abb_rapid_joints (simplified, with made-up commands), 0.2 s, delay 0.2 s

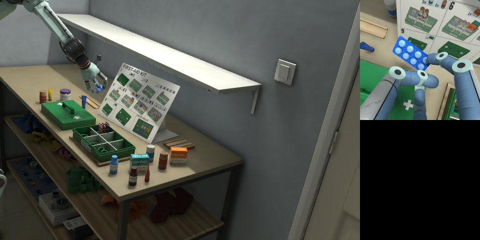R joints 53 40 86 57 47 8, 476 -429 177, 59 12 -80, -10 -97 -22, 28, tips 0 21 118, 19 11 147, -20 11 147. Torso joints 286. Base. Camera -393 -2008 779, 62 69 -38, 77 -62 14
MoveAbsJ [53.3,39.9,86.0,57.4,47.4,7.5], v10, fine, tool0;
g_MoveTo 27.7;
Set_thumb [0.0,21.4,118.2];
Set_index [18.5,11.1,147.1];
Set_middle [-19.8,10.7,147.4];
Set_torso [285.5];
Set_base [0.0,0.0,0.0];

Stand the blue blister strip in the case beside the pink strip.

MoveAbsJ [63.0,45.8,81.2,70.3,54.2,-48.5], v300, fine, tool0;
g_MoveTo 13.0;
Set_index [13.5,10.0,145.6];
Set_middle [-14.8,9.4,145.9];
